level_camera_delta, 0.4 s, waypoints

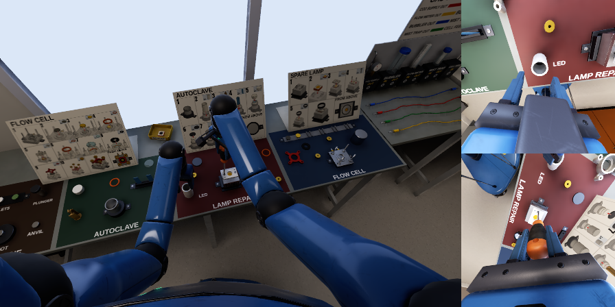R -23 671 472, 0 100 -1, -74 0 67, 31. L -187 797 406, -1 100 0, 99 1 -10, 56. Base. Camera 910, 0 82 57, 100 0 0

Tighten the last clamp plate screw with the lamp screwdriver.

R500503496500611499469 L500500501 B500500500
